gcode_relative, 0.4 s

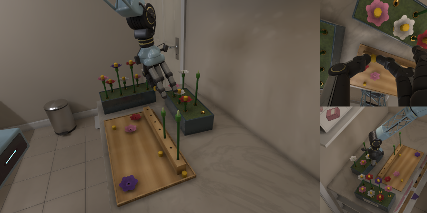R 634 441 170, 13 4 -99, 46 -89 3, 10, tips 0 -18 175, 30 97 176, 0 15 178, -30 100 175. Camera 543 -266 479, 13 85 -51, 98 -18 -5

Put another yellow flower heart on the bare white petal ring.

G91 G1 X55.1 Y53.9 Z46.8 A0.1 B0.3 C15.8 S0.0
